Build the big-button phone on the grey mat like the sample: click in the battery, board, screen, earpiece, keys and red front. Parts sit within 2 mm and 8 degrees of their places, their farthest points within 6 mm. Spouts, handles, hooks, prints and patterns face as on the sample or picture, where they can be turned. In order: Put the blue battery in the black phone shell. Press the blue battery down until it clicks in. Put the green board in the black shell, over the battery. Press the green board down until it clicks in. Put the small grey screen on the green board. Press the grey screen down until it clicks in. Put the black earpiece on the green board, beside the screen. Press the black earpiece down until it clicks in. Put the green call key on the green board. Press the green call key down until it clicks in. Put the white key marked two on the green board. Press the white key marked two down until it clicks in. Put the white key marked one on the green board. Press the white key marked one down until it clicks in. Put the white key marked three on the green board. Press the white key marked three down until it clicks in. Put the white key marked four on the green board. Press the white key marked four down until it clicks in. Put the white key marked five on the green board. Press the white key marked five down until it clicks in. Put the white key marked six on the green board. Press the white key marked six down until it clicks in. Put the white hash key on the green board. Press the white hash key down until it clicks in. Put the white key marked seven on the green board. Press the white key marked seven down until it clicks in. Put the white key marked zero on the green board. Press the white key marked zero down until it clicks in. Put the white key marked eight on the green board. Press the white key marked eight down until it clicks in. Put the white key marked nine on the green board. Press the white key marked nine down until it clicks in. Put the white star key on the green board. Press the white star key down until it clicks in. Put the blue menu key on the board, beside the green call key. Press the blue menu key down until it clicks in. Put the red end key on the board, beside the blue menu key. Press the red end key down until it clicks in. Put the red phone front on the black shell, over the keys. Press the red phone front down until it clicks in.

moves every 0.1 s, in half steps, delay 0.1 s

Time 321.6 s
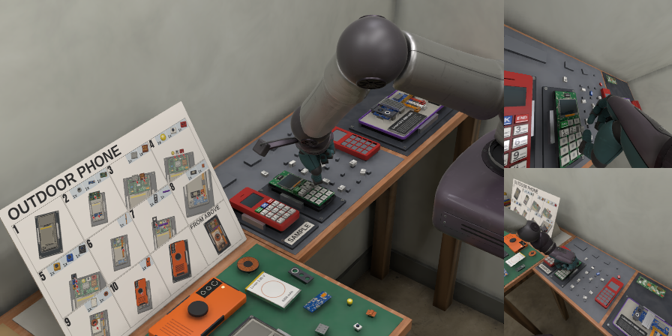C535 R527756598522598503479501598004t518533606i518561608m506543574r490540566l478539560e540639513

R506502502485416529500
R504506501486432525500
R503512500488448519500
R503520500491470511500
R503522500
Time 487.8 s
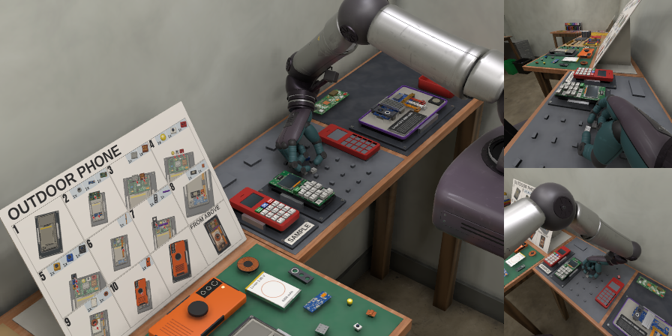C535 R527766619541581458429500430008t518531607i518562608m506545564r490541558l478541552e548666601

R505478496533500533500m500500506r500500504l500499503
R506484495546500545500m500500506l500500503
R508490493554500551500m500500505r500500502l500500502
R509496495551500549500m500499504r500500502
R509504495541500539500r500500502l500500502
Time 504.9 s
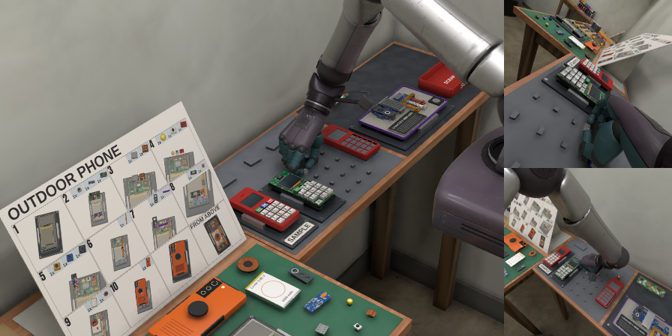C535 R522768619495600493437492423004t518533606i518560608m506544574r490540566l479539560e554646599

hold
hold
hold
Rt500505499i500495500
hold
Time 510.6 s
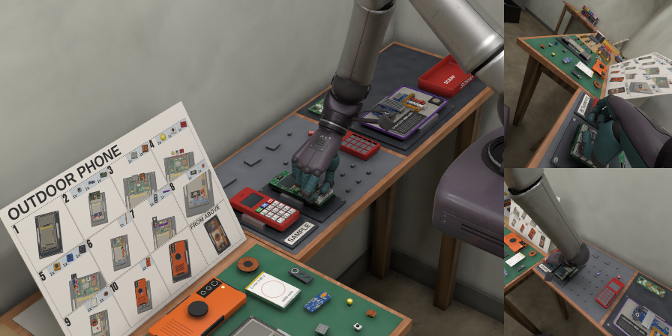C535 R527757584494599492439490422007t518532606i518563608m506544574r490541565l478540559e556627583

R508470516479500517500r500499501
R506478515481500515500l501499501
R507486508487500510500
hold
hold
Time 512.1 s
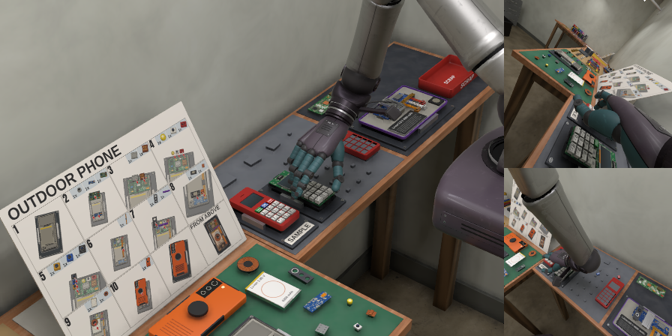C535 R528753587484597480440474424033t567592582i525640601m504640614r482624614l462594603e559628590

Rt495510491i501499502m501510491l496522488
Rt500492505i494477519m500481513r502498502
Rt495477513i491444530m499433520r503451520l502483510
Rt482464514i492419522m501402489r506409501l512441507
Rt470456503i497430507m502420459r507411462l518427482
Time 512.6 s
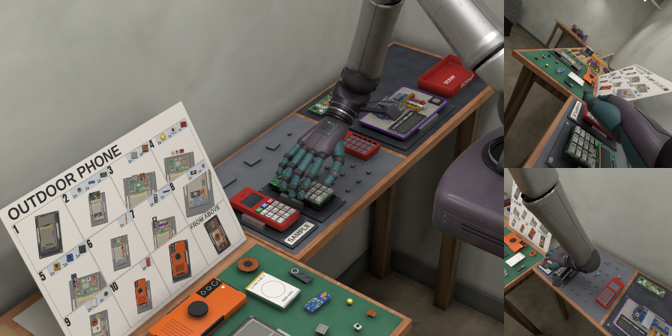C535 R528753587484597480440474424000t552582587i517590628m502584623r486591620l463594602e559628590

Rt471465495m505460452r504449451l515444458
Rt481478495m502490475l510479463
Rt491491496i500497499m500498491r501498490
Rt495497497i501497499m500499497r500500494l501500495
R501504498t497498497r500500495
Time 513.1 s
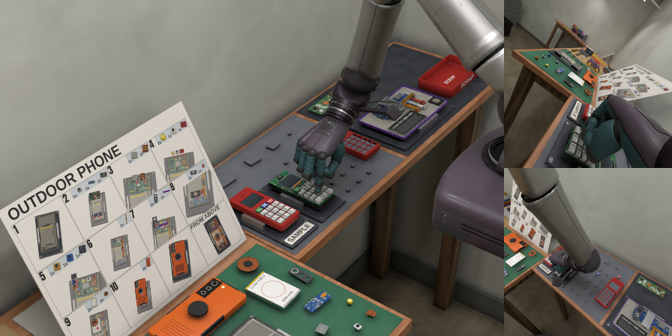C535 R528753587484597480440474424000t524546583i517550625m506544575r490539571l477538561e559628590

R501514498r500501496
R501522498
R503526500t499500499
R503524500
R503524500
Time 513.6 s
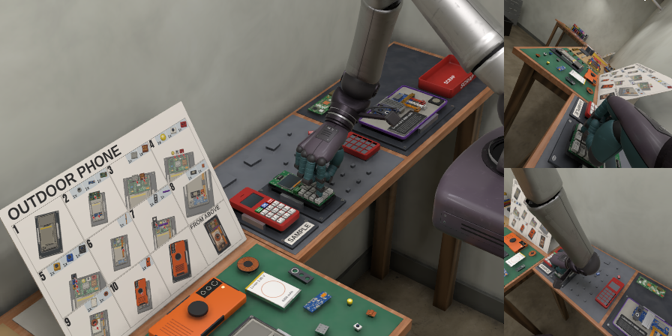C535 R528756587483596479441474424000t521543581i518546624m506543574r490540566l478538560e558631592

R503526500t500501499i499502501
hold
hold
Ri499503501
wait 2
R503512500i499503501
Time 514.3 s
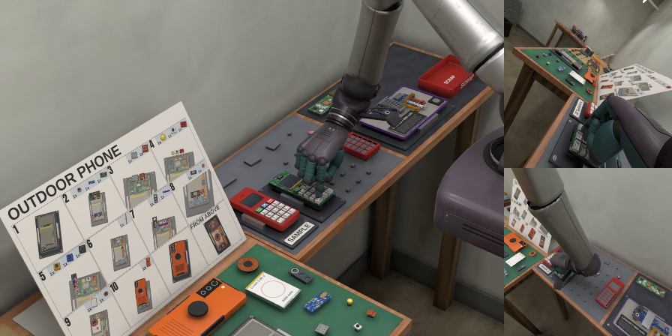C535 R528756587483596479441473424000t521544580i517547624m506543574r490540566l478538560e558632592

R501500498
R501492498i499503501
R501486498505500496500
R503482500525500481500
R503480500540500468500i500499500
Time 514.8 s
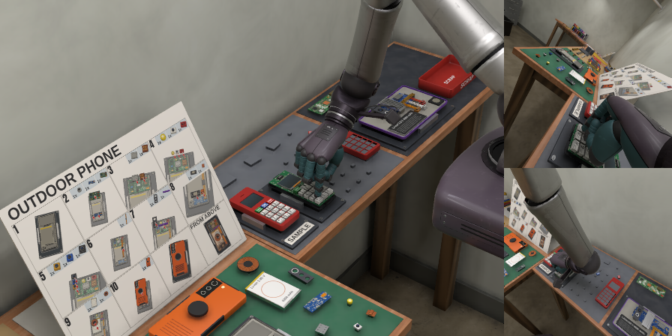C535 R528755587487598483440479423000t521544580i517550625m506543574r490540566l478538560e558628588

R501484498538500471500i500498499
hold
R503496502
hold
hold
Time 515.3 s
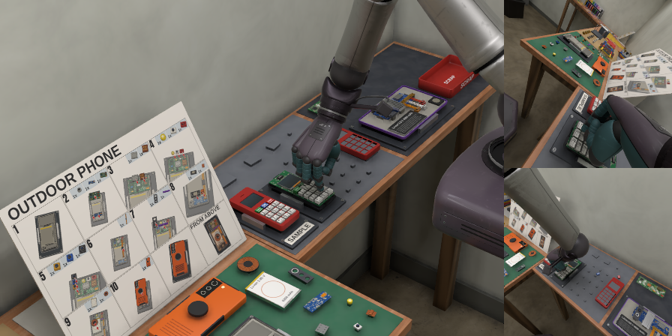C535 R528753588500600500438500421000t521544580i517548624m506543574r490540566l478538560e556622577

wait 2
Rt500500502i500503501
Rt499498518i498517504
Rt496481538i497537504
Rt495458540i498548499
Rt495448524i500540495l501501500
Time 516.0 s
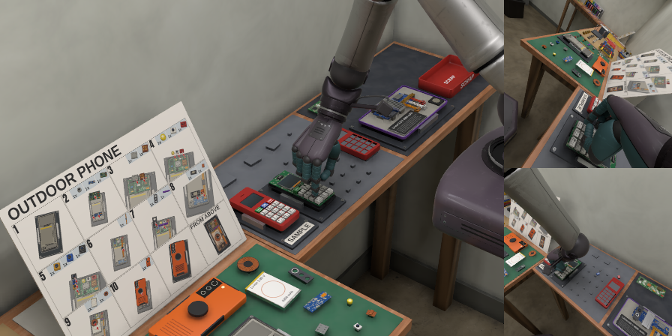C535 R529753588500600500438500421020t518528617i514583629m506543574r490540566l478538560e557622577

Rt498462507
Rt499481499
Rt500492499
hold
hold
R501488506500502500500t500505501i500497500
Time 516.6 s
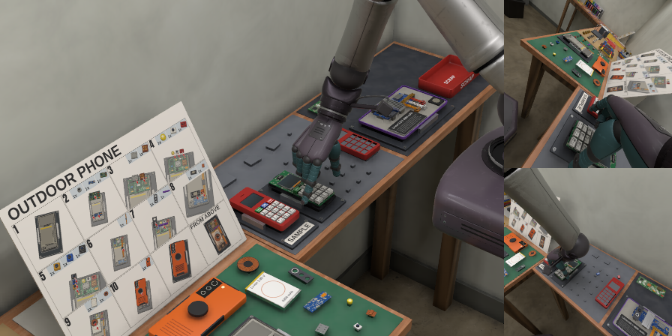C535 R529753588500600500438500421070t515488623i515601625m506543574r490540566l479539560e557622577

R501478516500504500500t500515501i500489500
R498482539500510500500t500516499
R496496560500516500500t500513495
R494510574500520500500t500511489i500492488
R493516578500522500500t500511484i500489482e500526543
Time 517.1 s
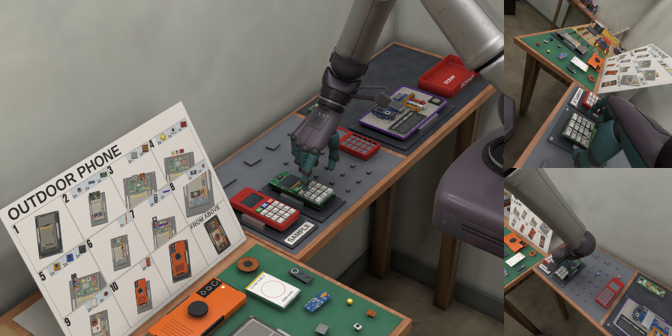C535 R527751597500600499432500427042t516508619i515587624m506543574r490540566l479539560e557623580

R495516579502522501500t501512487i501490484
R495516579502522501500t501513492i501491492
R493518578502522501500i502490498
R492518580500522500500t501511500i502488500
R492518580500522500500i502488500
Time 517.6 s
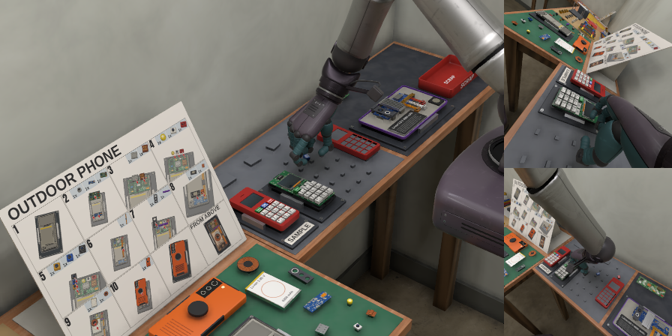C535 R526755612500600500422500438018t517524606i517571608m506543574r490540566l479539560e557628587

R493518581502522501500i500493500
R494518576502522501500t500503500i500495500
R495520572502520501500t500505499i500497500
R496522555500516500500t500496499i501497499l500500499
R496526538500512500500t500499500i500498500l500499500
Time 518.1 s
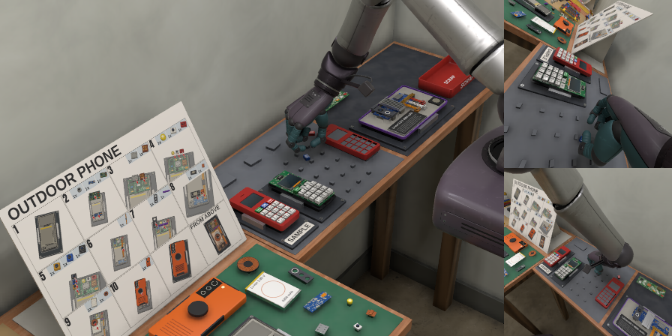C535 R524759629500600500413500451004t517533607i518560608m506543574r490540566l479539560e557636595

R498532519t500502500l500499500
R501534508t500503500l501500500
R502534501t500503500l500501500
R501528498t500501499i500497499m500500499r500500499l500501499
R501518498t500502500i500500499m500501500r500500501l500500501
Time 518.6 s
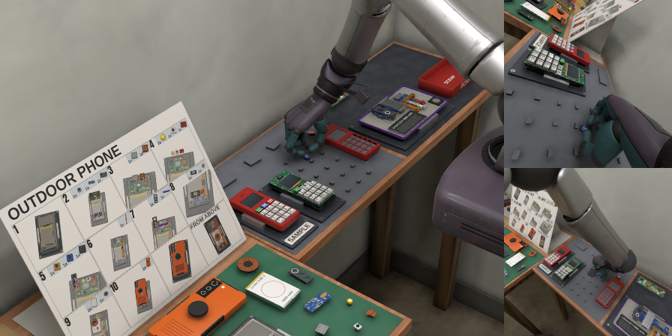C535 R524767633500600500411500455002t517534606i518559608m506543574r490540566l479539559e556643599

Rt500501499i500498499r500500499l501500500
Rt500501500i500501500m500500501r500500501
hold
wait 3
Rt500504500i500496500
hold
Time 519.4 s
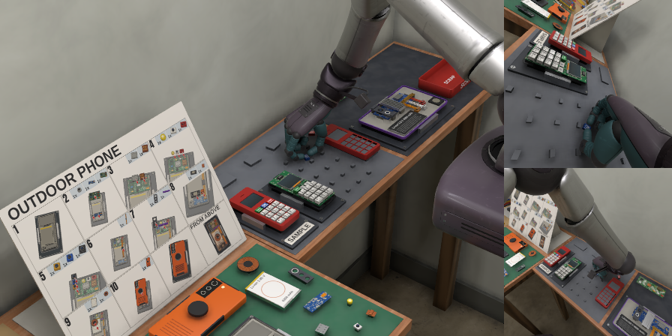C535 R524768633500600500411500455001t517535606i518559607m506543574r490540566l479539560e556644600

Rt500501500i500498500
Rt500501499i500498499m500500499r500500499
Rt501503497i501497497m500500497r500500497l500500497
Ri501497498
R502490497500502500500t501504498i501496498m500500497r500500497
R502474494500504500500m500500497r500500497l500500498
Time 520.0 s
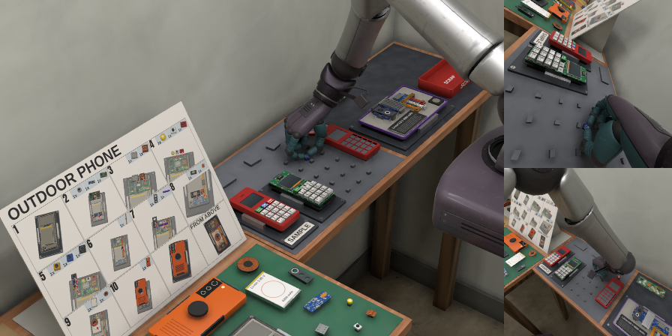C535 R524768633500600500411500455000t518536606i519557607m507543572r490540564l479539557e556644600

R499462479502520501500t500504499m500500497r500500497l500500498
R494460452502546501500m500500497r500500497l500501498
R493464427502568501500
R493470414500580500500t500504498m500500497r500501498l500501498
R495476411500582500500e518428443
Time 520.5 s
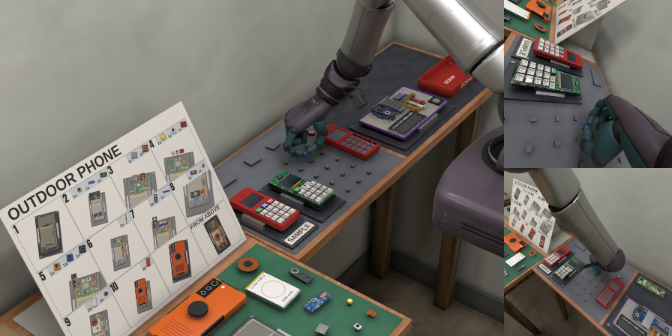C535 R522761624499600501402499482000t518536607i519557608m507543567r490540560l479540554e558630591

R497480412498580499500e493444421
R499480413498580499500m500501498r499501499l500501499e463460388
R496480416498578499500e445472362
R496482424501574498500
R497488435501564498500
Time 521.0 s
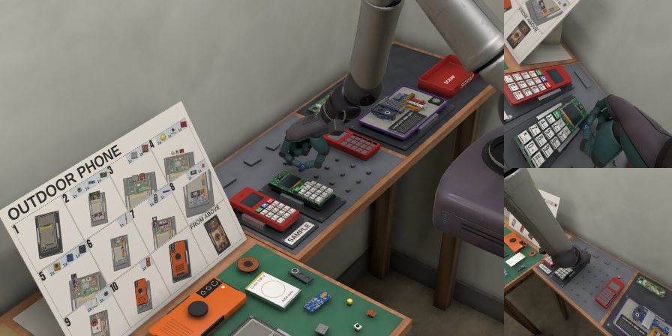C535 R521756605500600499409500541000t518536606i519557608m507544564r490542558l478542553e552621567

R498502453500548500500
R499516472502530501500
R501526488
R502524497
hold
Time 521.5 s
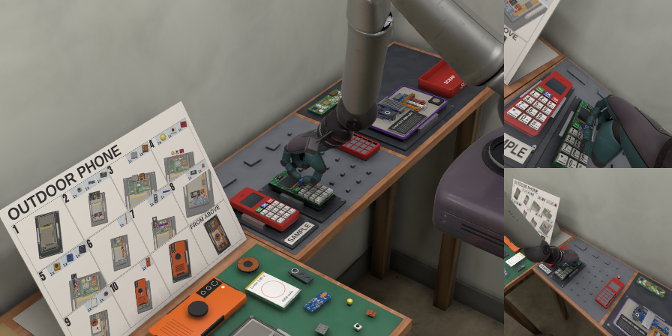C535 R520758597501600500424500565000t518536606i519557608m507544564r490542558l478542552e546623553

R500504500
hold
hold
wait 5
R503498502
hold
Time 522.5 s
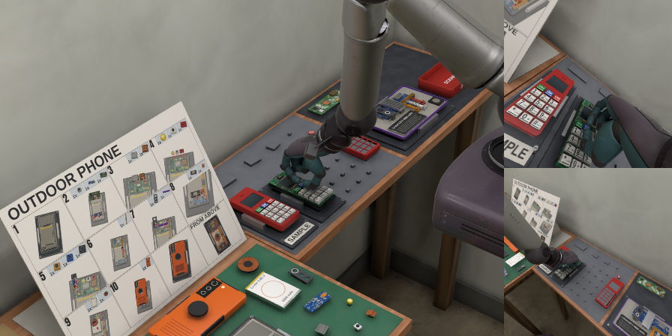C535 R520760597501600500424500565000t518536606i519557608m507544564r490542558l478542552e544625553

hold
R502498501
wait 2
Rt500502499i500498499
Rt500501500i500499500
Rt500498500i500502500
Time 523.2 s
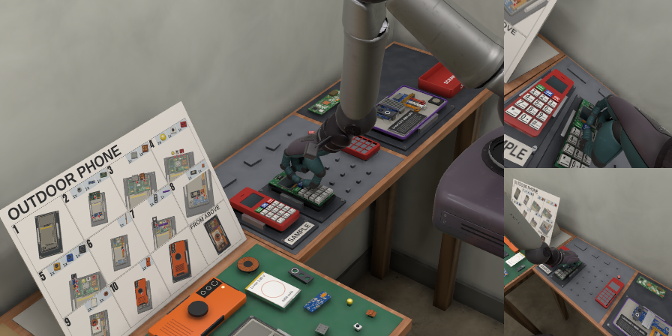C535 R520760597501600500424500565000t518536607i519557608m507544564r490542558l478542552e544625553

hold
Ri500503500m500500501
Rm500499505r500499504l501498503
Rm500499507l500499503
Rm500499507l500500503
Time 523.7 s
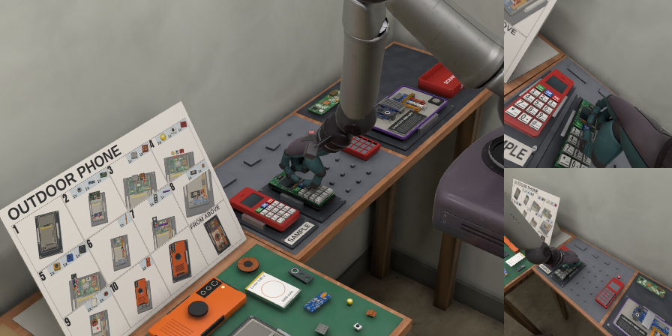C535 R520760597501600500424500565003t517534606i519560608m507544566r490541559l478541553e544625553

Ri499500500m500500505r500500502l500500503
Rr500500502l500500502
Rm500500502r500500502
Rr500500502l500500501
R503496500500496500500t500497500i500503500r500500502
R503490500500488500500
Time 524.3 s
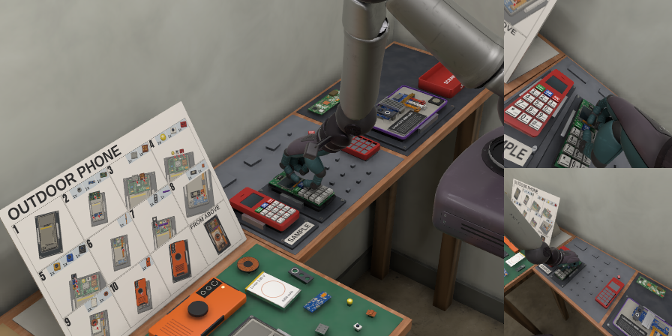C535 R520760597501600500424500565003t518534607i518560608m507543574r490541564l478540558e544625553

R503488500500470503500r500500501l501499501
R503492500500444503500
R503496500502420504500
R501498498501406506500l500499501e536502601
R501498498500400507500
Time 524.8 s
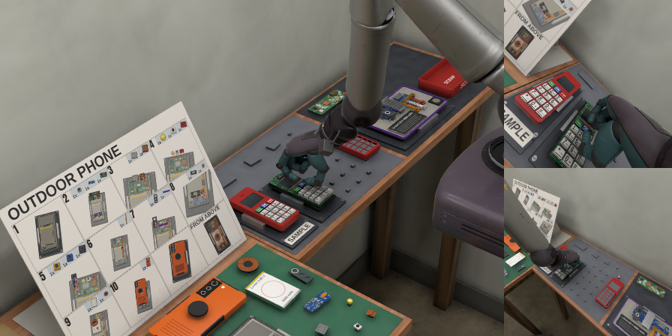C535 R520758597499600502406499534007t517531606i518563608m507543574r490540566l479539559e550623568

R502498497498396506500
R504498498498396506500e512524560
R504500498498396503500
R506500499496402502500
R504500501496412502500
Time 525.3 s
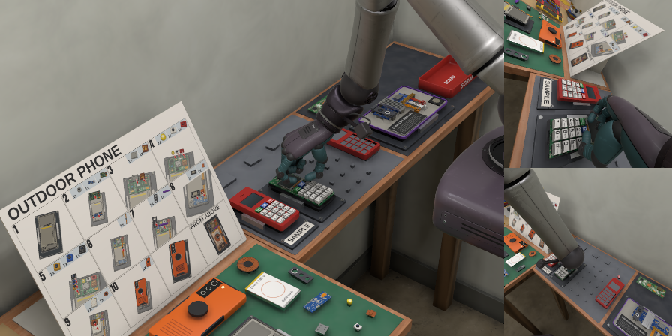C535 R519758597494600498409494458007t517531606i518563608m507543574r490540566l478539560e552628580

R504502501496430502500
R504506501499454502500
R503508500500474500500
hold
hold
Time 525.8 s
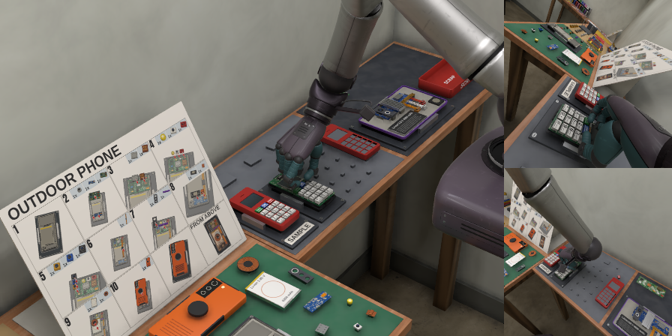C535 R519759597495600495434493425007t517531606i518563608m507543574r490540566l478539560e549633582

hold
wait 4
R503502500
R501504498
hold
hold
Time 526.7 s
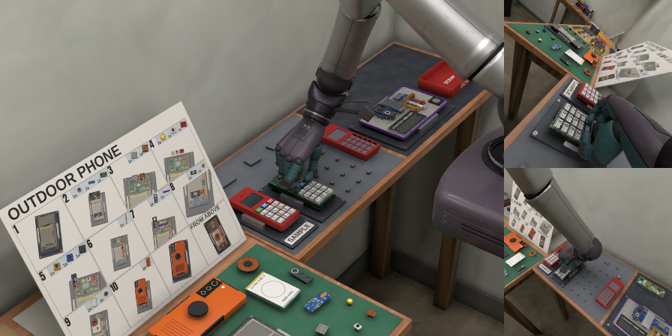C535 R519760596495600495435493425007t517531606i518563608m507543574r490540566l478539560e549633582

hold
Rt500505500i500495500
hold
Ri500495500
Rt500498499i500499499
Rt500501498i500497498m500500499r500500499l501501499
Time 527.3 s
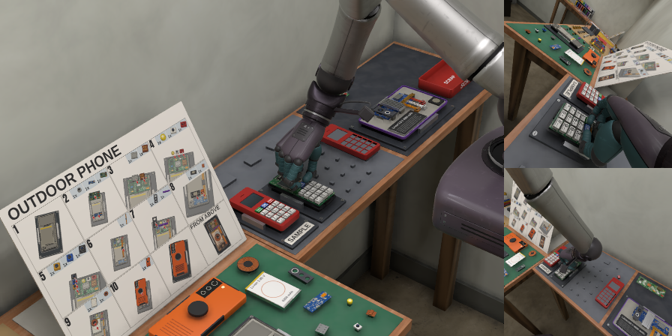C535 R519760596495600495435493425003t517534607i518560608m507543574r490540566l478539560e549633582

Rt501502498i501496498m500500497r500500497l501501497
hold
Rt501504499m500500497r500500497l501500497
Rt500504498i501496498m500500497r500500497l500500498
Rm500500497l500500498
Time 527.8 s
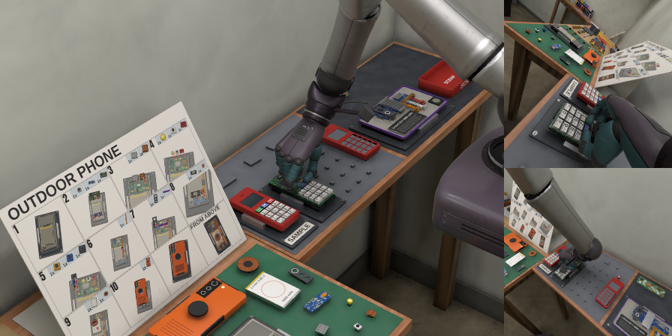C535 R519760596495600495435493425003t518533607i519559608m507543571r490540562l479539556e549634582

Rm500500497r500500497l500500498
hold
R503498500m500500497r500501498l501501498
R503498500500504500500
R502496501500510500500
Rm500501499r500501499l500501499
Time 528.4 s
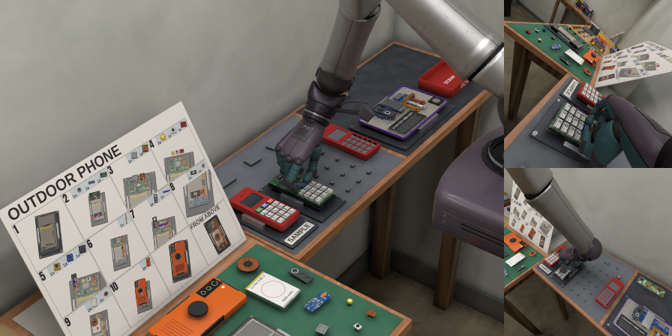C535 R519760596495600495434493425003t518533606i519559608m507543566r490541559l479540553e549633582

hold
hold
hold
Rt500502499i500498499
Rt500500499i500499500
Rt500498500i500502500
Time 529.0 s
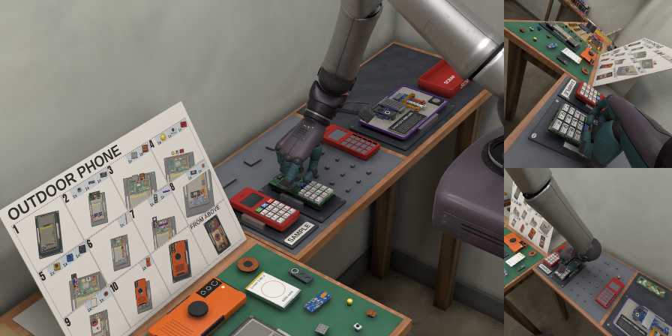C535 R519760597495600495432493427004t518533606i519559608m507544565r490542558l479541552e550633582

Rt500497500i500503500
R503500500i500504500m500500501r500500501l500500501
Rt500499500i499503500m500499504r500498503
Rm500500506r500497504l501497503
Rm500500506l501498504
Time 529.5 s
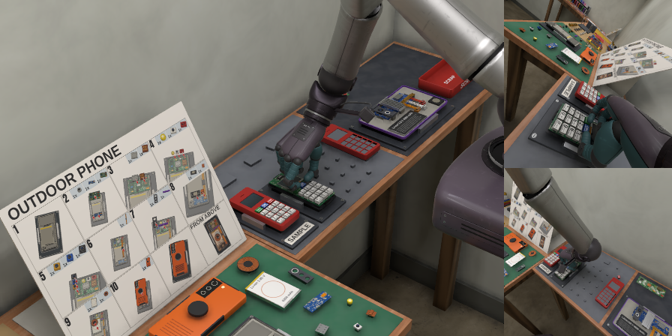C535 R519760597495600495432493427008t518530606i518563608m507543567r490541560l478541553e550633582

Rm500500505r500500502l500499502
Rr500500502l500500502
Rm500500502r500500502l500500502
Rr500500502l500499502
R503496500l500500502
R503492500r500501501l500500502
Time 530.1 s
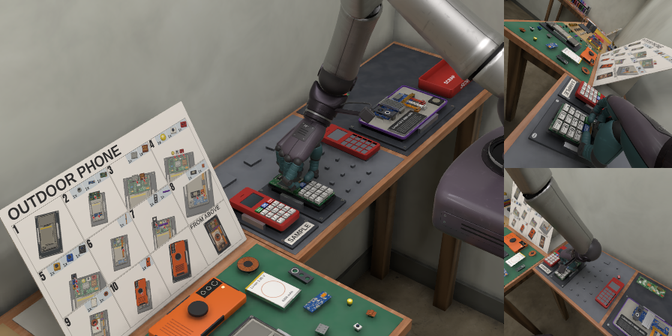C535 R519760597495600495432493427008t518530606i518563608m507543573r490539564l479539558e550633582

R507492508502500497500r500501501
R515494524509500492500r500501501
R518502529510500490500r500500501
R513508523508500493500
R507516510
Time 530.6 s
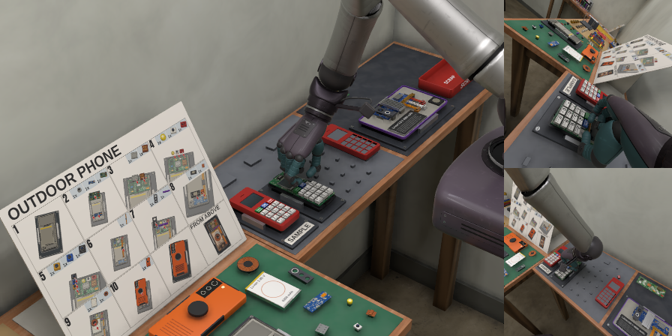C535 R521759600499600499431499427008t518530606i518563608m507544574r490540566l478539560e549632581

R505520504
R504524501
R507530500
R507530500i499503504
Ri499504506
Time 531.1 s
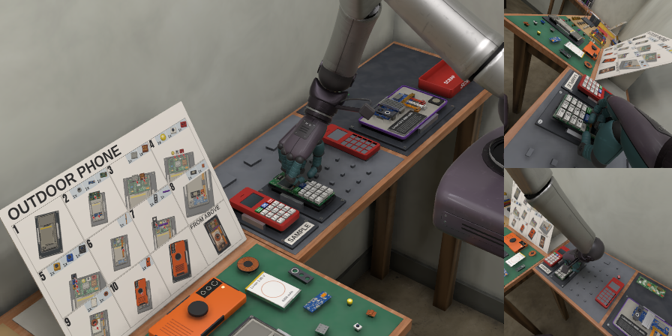C535 R521761601499600499431498427007t518530606i519560602m507544574r490540566l479539560e549634582

Ri498505509
Ri498506510
Ri498507511
Ri497509511
R509516502i497510512
R507498500i497511511
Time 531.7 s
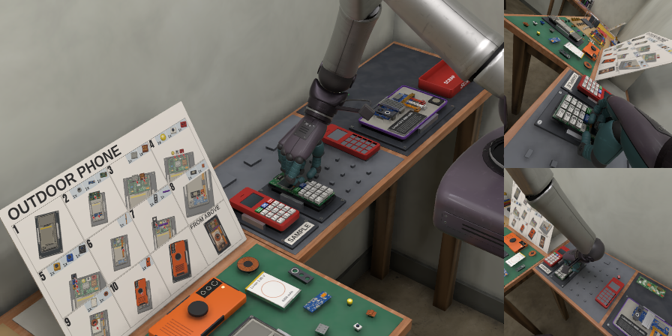C535 R521761601499600498431498427006t518530606i519560603m507544574r490540566l479539560e549634582

R506486499m499500501
R502482497
R501482496i498509505
Ri499505502
Ri500501500
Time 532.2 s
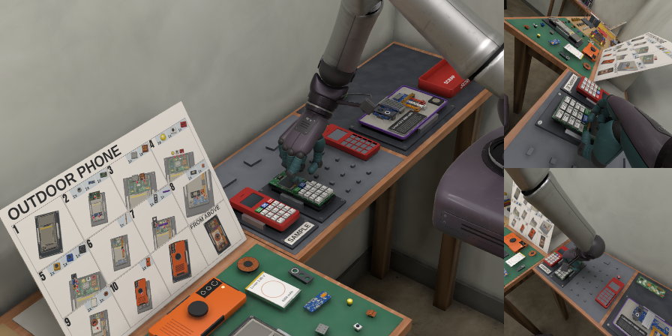C535 R522758601500600499431499427011t518530606i516569613m506543574r490540566l479539560e550631580

Ri501494495
Ri502493494
hold
hold
hold
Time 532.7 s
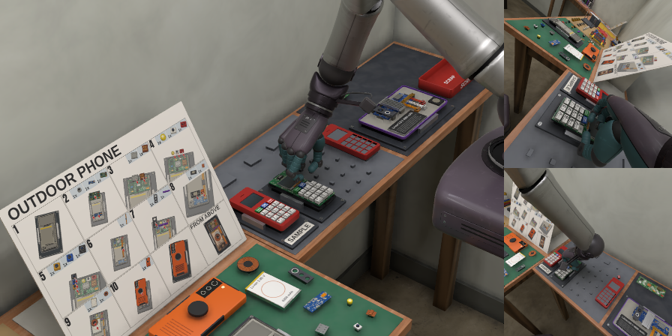C535 R522757601500600500431500427008t518530606i518564608m506543574r490540566l479539560e550631580

R499496494498498503500
R495492486496496505500
R491496478492494507500
R490504474491492508500
R492514481492494507500
R496518489
